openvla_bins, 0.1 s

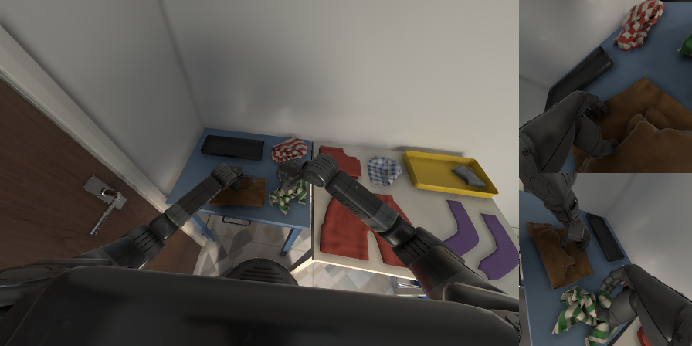R 102 37 675, 0 57 82, -50 -71 50, 29, tips 15 25 124, 23 69 125, 6 69 125, -10 40 66, -21 39 60. L -98 49 809, -1 61 79, -11 79 -61, 54, tips 15 -13 124, 21 -82 126, 4 -81 125, -13 -78 122, -28 -81 110. Base. Head 5 55. Camera 1477, 0 -58 -82

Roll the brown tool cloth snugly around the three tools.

128 128 128 128 128 128 76 128 128 128 128 128 128 128 128 128 128 128 128 128 128 128 128 127 129 128 128 128 173 128 130 128 129 127 127 128 126 128 128 126 128 129 127 128 128 128 128 128 128
